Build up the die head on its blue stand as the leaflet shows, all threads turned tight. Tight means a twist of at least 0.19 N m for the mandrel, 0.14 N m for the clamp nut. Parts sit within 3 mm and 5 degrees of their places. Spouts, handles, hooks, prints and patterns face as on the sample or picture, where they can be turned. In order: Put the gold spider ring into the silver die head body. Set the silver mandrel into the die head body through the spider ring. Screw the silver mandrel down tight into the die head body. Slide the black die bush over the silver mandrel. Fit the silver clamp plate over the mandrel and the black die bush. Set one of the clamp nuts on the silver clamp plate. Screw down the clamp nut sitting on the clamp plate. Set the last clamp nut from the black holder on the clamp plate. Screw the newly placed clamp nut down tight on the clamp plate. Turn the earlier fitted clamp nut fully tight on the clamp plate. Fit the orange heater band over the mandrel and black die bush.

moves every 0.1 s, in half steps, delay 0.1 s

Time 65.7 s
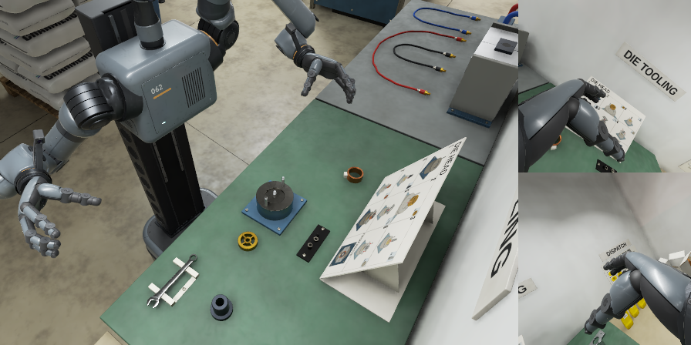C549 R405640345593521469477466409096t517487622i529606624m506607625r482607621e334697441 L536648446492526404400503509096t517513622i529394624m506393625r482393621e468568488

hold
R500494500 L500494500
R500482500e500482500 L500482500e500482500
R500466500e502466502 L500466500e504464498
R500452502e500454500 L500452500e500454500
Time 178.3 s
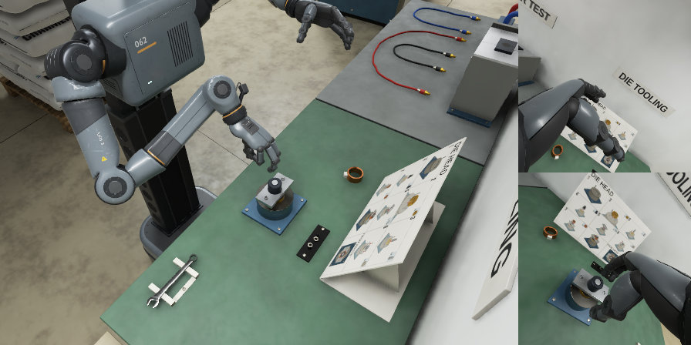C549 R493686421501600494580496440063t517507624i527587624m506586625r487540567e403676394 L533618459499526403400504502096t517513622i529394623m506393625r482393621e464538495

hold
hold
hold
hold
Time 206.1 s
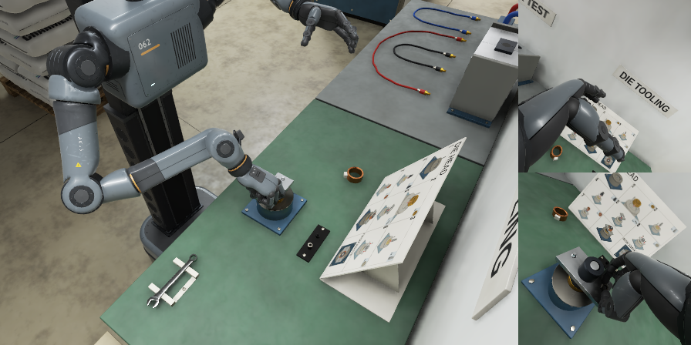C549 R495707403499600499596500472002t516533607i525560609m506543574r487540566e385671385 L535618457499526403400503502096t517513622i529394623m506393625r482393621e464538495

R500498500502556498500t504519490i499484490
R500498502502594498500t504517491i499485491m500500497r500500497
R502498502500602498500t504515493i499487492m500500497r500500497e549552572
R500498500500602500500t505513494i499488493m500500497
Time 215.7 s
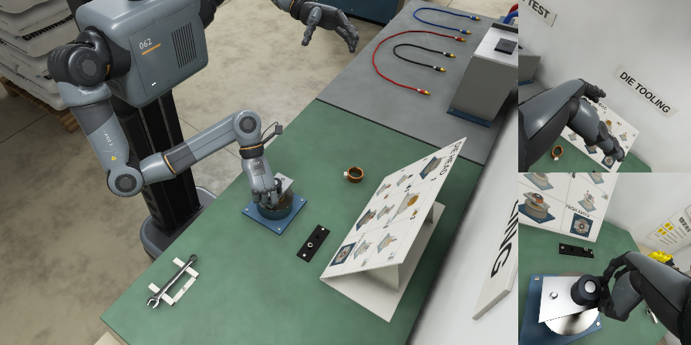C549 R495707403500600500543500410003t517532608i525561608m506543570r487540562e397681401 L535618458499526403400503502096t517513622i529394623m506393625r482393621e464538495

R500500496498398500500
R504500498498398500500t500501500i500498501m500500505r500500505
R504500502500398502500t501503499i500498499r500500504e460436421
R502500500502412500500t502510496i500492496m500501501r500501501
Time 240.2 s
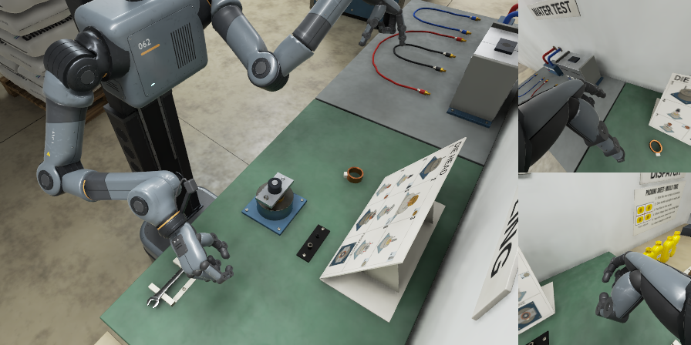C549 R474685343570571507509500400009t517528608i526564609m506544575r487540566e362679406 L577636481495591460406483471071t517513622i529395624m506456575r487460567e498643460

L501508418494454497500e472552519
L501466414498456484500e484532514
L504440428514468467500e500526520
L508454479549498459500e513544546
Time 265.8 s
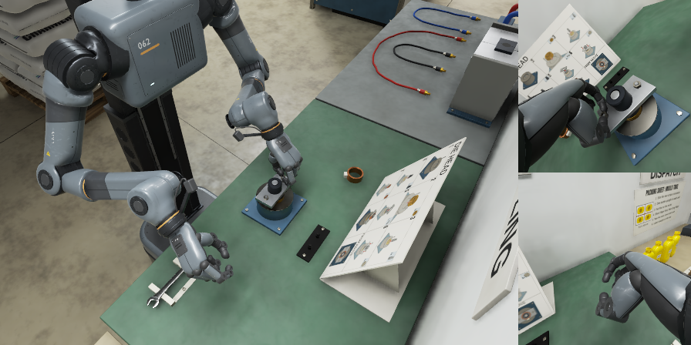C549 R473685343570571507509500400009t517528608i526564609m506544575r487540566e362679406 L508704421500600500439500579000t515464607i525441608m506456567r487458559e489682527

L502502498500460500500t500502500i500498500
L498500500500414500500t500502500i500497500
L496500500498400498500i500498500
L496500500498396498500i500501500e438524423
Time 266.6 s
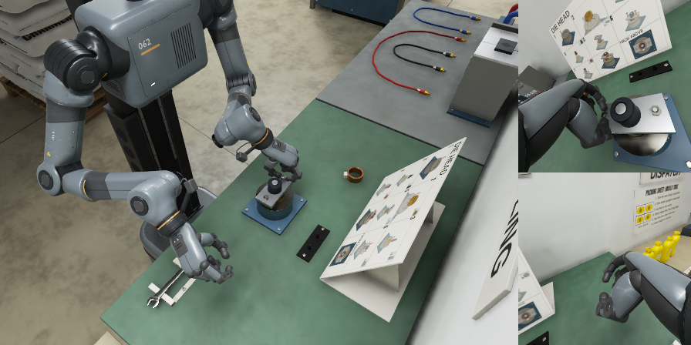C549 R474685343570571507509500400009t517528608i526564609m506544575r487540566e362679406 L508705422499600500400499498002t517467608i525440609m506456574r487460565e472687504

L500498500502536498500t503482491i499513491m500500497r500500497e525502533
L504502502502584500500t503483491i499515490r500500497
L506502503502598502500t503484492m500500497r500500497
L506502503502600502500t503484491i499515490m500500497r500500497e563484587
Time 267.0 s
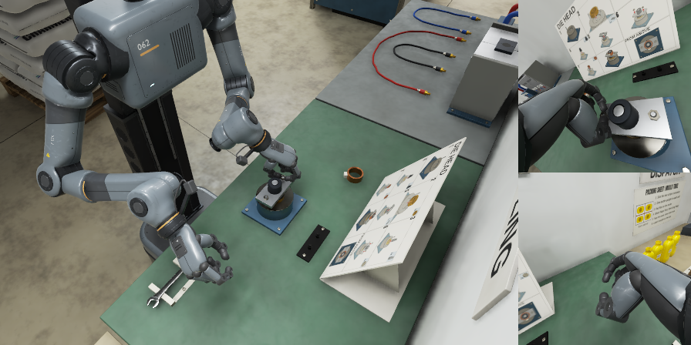C549 R473685342570571507509500400009t517528608i526564609m506544575r487540566e362679406 L507704421501600500401500516000t517464607i525440608m506456572r487460563e477687511

L508504501502600502500t503486493i499514492
L508504499502600502500t501493497i499507497m500501500r500500501
L506504499500598502500t501500500i500499500m500500502
L506504499500540502500t500501500i500498500
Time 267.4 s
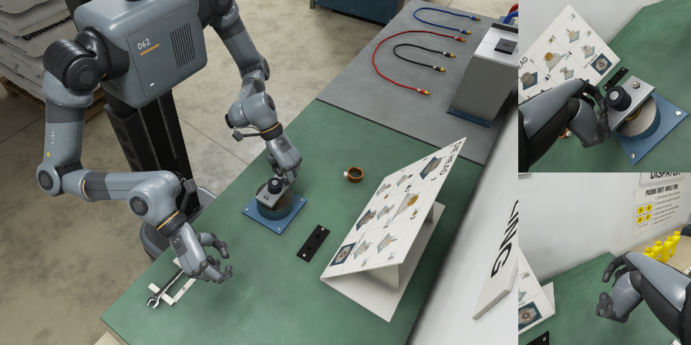C549 R473685343570571507509500400009t517528608i526564609m506544575r487540566e362679406 L507704421501600500447500585000t517464607i525441608m506457569r487460562e494680530

L504504498500460500500t500502500i500497500
L498500498500414500500e441534451
L494498499498400498500i500499500
R498500500 L496498502498396498500i500501500
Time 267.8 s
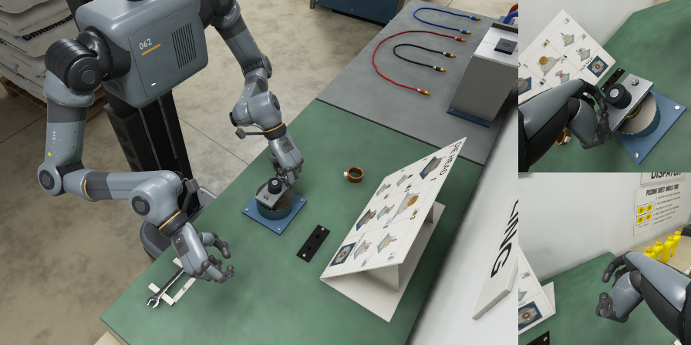C549 R474685343570571507509500400009t517528608i526564609m506544575r487540566e362679406 L508704421500600500425500567004t517467607i525438608m506456571r487459562e484685522

L500498502500396498500i500500501m500500504r500500504e441516413
L500498500500398498500t500500501i499504501
L498498500500400496500t501495498i500505498m500500502
L496500500500458498500t502486494i499512493m500500498r500500498
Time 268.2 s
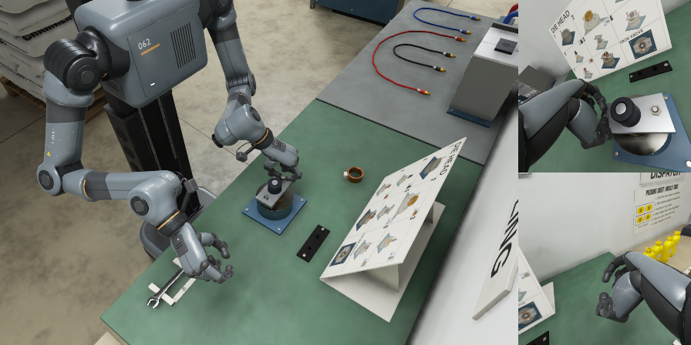C549 R474685343570571507509500400009t517528608i526564609m506544575r487540566e362679406 L508705422499600500400499506003t517467607i525439609m506456574r487460566e475687508

L500500498502538500500t504479488i499516488m500500497e524502535
L504502502502586500500t504482491i499516489m500500497r500500497
R502498504 L504502502502598502500t504484492i499516490m500500497r500500497
L504502500502600502500t503484492m500500497r500500497e561486585
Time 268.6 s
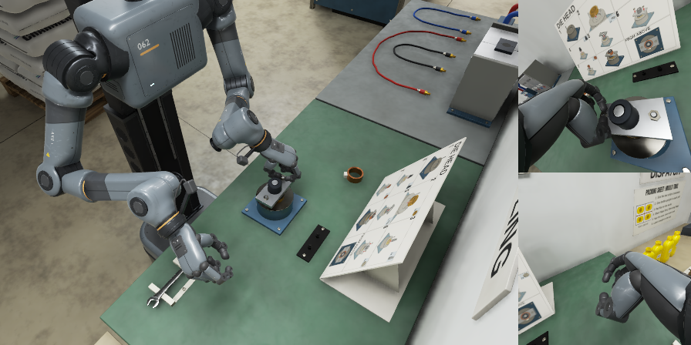C549 R473685343570571507509500400009t517528608i526564609m506544575r487540566e362679406 L507704421500600500403500526000t517464607i525440608m506456571r487460563e479686515

L506502499502600502500t502486493i499514492
L506504499502600502500t501493497i499506497m500501500r500499500
L504504496500600502500t501500500i500499500m500500502r500500502
L504502496500570502500t500501500
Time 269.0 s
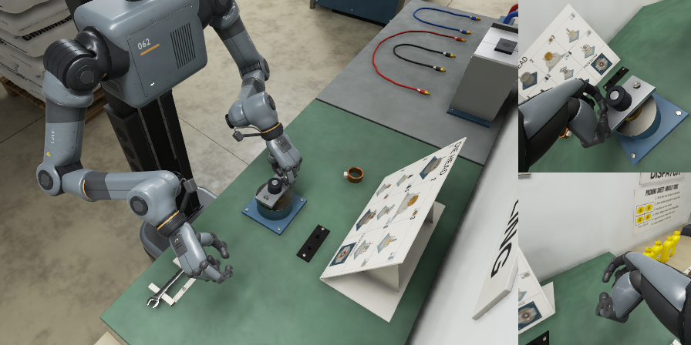C549 R473685343570571507509500400009t517528608i526564609m506544575r487540566e362679406 L507704421500600500447500585000t517464607i525441608m506457569r487459561e493680530

L504502498500530500500t500502500i500497500
hold
L500500498
L500500498500498502500
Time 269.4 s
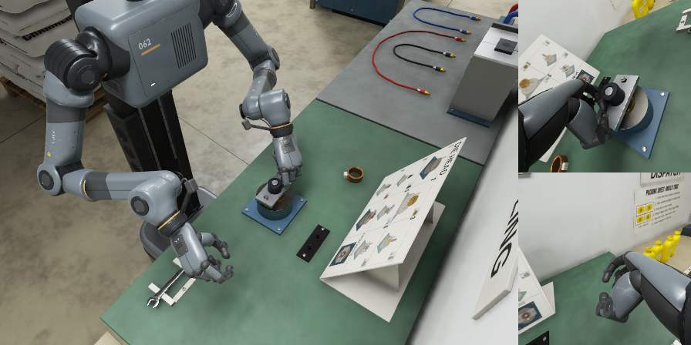C549 R474685343570571507509500400009t517528608i526564609m506544575r487540566e362679406 L508704421501600500467500595003t517467607i525438608m506456571r487460563e496678531

L502500500500470502500
L502500500500430500500t501500499
L500500500498406498500e439536451
L496498502498400496500
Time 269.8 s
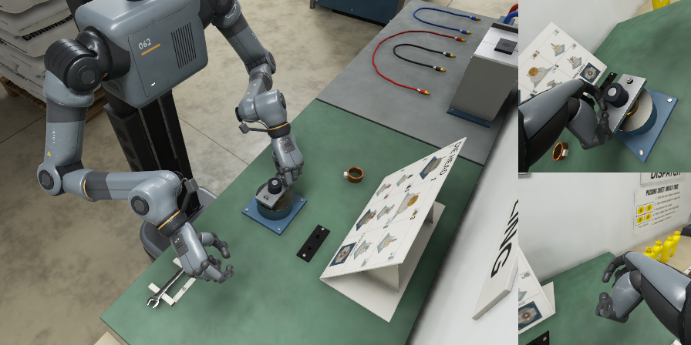C549 R474685343570571507509500400009t517528608i526564609m506544575r487540566e362679406 L508704421499600500438499578004t517468607i525438608m506456571r487460563e488683526

L496498502500400496500t501499500
L498498502500398498500t501501501m500500504r500500504
L498498500498398498500t500501501i500504500e446504408
L498498500498400496500
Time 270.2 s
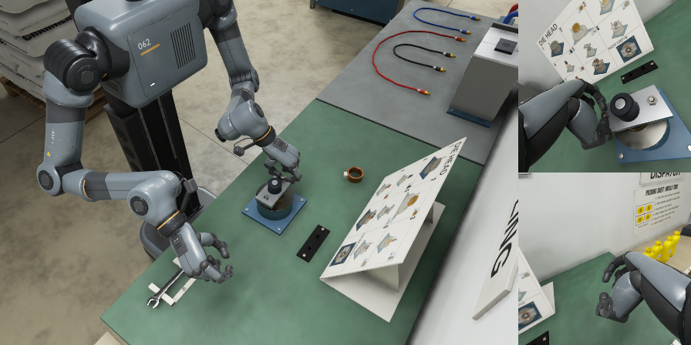C549 R474685343570571507509500400009t517528608i526564609m506544575r487540566e362679406 L508705422499600500401499515005t518468607i525438608m506456573r487460565e475687508

L498498500500458498500t500499500i500501500
L500500500502538500500t501492497i500505497m500500499r500500499
L504502502502586500500t502484493i499512493m500500497r500500497e550502578
L506500503502600500500t503479489i499517488
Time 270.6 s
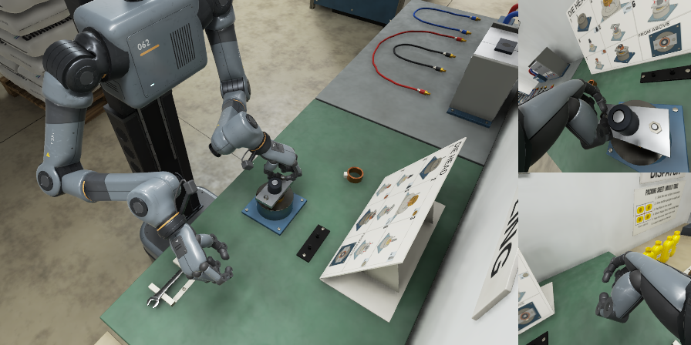C549 R473685342570571507509500400009t517528608i526564609m506544575r487540566e362679406 L508705421500600500400500507000t518466606i525442608m506456574r487460566e476687511

L506500503502602502500t503480490i499517489m500500497r500500497
L506502501502600502500t503482491i499516490m500500497r500500498e564476581
L506502501502600502500t501492496i499508496m500500499r500500499
R504500500 L508502499500596502500t500501500i500500499m500500502r500500502
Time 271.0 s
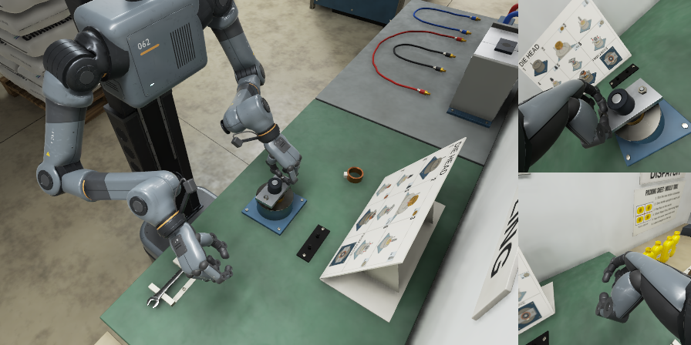C549 R473685343570571507509500400009t517528608i526564609m506544575r487540566e362679406 L508704421500600500425500567000t518465607i525442608m506456570r487459563e486684524

L506502501500542500500t500502500i500499500r500500502
L504502502500464500500t500502500i500498500
L498502500498414500500i500498500
R494500497 L494498499498400498500e436532437
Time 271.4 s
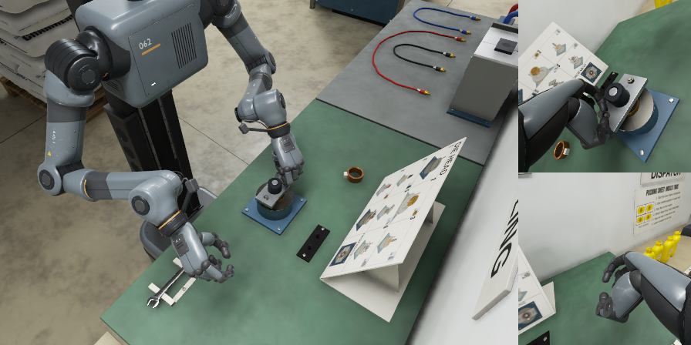C549 R474685343570571507509500400009t517528608i526564609m506544575r487540566e362679406 L509705421500600500438500579003t518468607i525440608m506456572r487460564e487684526

R496500500 L494498499498398498500
L498498502500398498500i500500501m500500503r500500502
L500498502500398498500t500498500
L498498500500400496500t501489496i499508496m500501500r500500501e452496406
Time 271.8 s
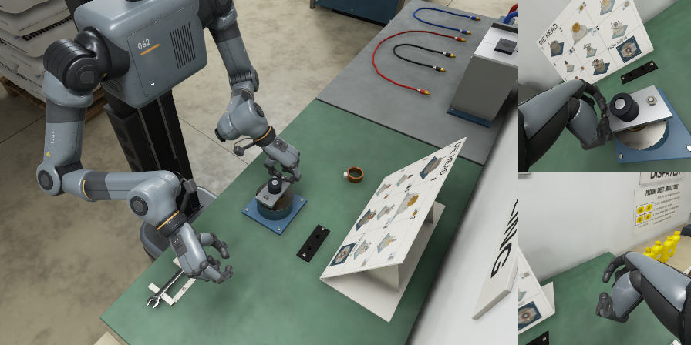C549 R474685343570571507509500400009t517528608i526564609m506544575r487540566e362679406 L508705422499600500401499515004t518468607i525439608m506456574r487460565e474687508

L498498500500458496500t502481491i499515490m500500497r500500497
L502500498502538498500t504479489i499517489
L504500500502586502500t504481489m500500497r500500497
L506502501502598502500m500500497r500500497e557494589
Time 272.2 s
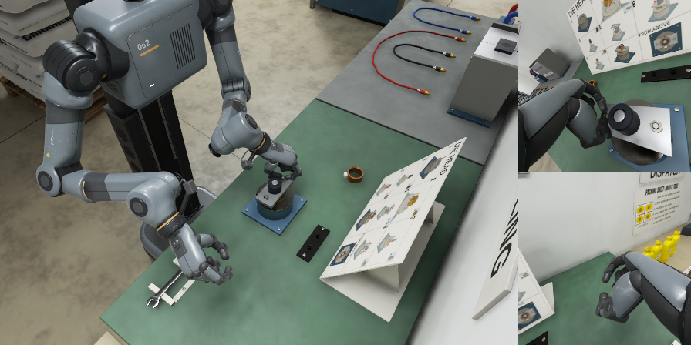C549 R473685342570571507509500400009t517528608i526564609m506544575r487540566e362679406 L508704422500600500400500507000t517465607i525441608m506456572r487460563e476687510

L504502498502602502500t504482490i499516490m500500497
L504504498502602502500t503485492i499513492m500500497r500500498
L504504496502600502500t502493497i500506497m500501500r500499500
L504504496500598502500t500501500i500501500m500500502r500500502e575458554
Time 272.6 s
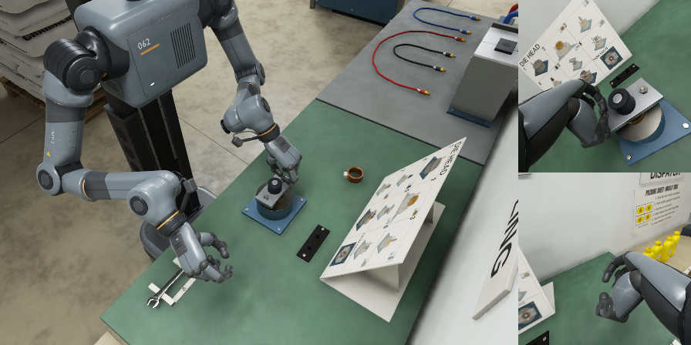C549 R473685343570571507509500400009t517528608i526564609m506544575r487540566e362679406 L508704421500600500432500573000t516465607i525441608m506456568r487459560e489683527

L504504498500542500500i500499500r500500502
L504502500500462500500t500502500i500498500
L498502500500412500500t500502500i500497500
L494500499498400498500
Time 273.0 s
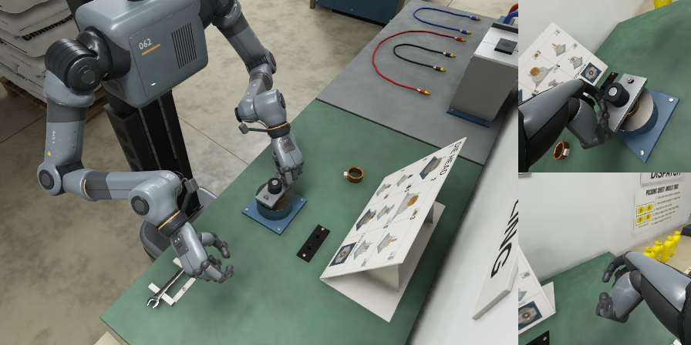C549 R474685343570571507509500400009t517528608i526564609m506544575r487540566e362679406 L509704421500600500446500584002t516467607i525440608m506456570r487459562e491681528

L496498502498398498500i500499500e438524423
L498498502498398498500t501500500i500500501m500500505r500501504
L498498500500396498500t501499500
L498498500500400498500t502492498i500505498m500500502r500500502
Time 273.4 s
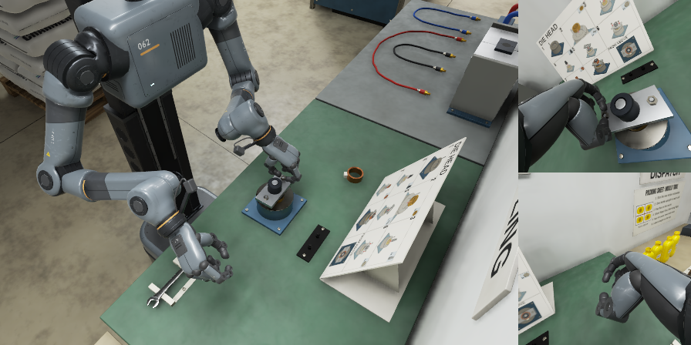C549 R474685343570571507509500400009t517528608i526564609m506544575r487540566e362679406 L508705422499600499401500516004t517468607i525438609m506457573r487460565e474687508

L498498500500458498500t501497500i500503500m500500501r500500501e482496460
L500500498502538498500t501496498i500504498m500500499
L506502501502586500500t502489494i499511493m500500497r500499498
L506502503502598502500t504481489i499517488r500500497e557494589
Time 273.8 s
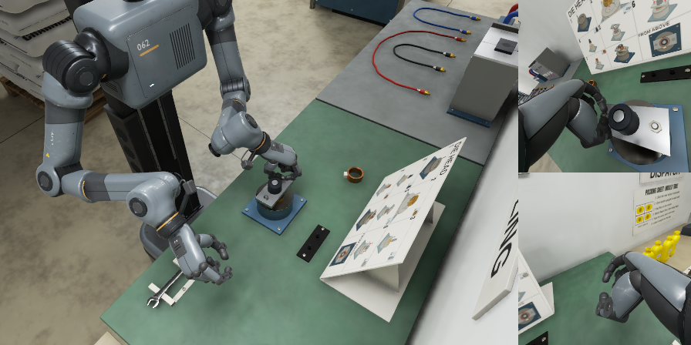C549 R473685342570571507509500400009t517528608i526564609m506544575r487540566e362679406 L507704421500600500400500499000t517465607i525441608m506456574r487460566e473687506

L506502503502600502500t503481491i499516490m500500497r500500497
R502502498 L506502501502602502500t503483492i499515491m500500497r500500498
L506504501502600502500t501492496i499507496m500500499r500499500
L508504499500596502500t500501500i500500499m500500502r500500502e572458556
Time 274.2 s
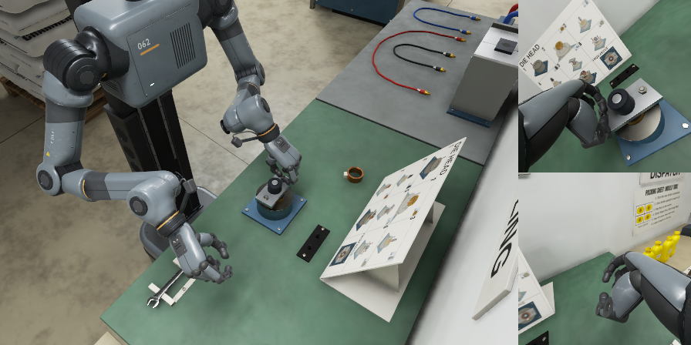C549 R473685343570571507509500400009t517528608i526564609m506544575r487540566e362679406 L508704421500600500432500573000t517465607i525441608m506456570r487460563e489683527

R502500500 L506504501500542502500t500502500i500499500
L504502500500462500500t500502500i500498500r500500501
L498502500500414500500
L494500499498400498500
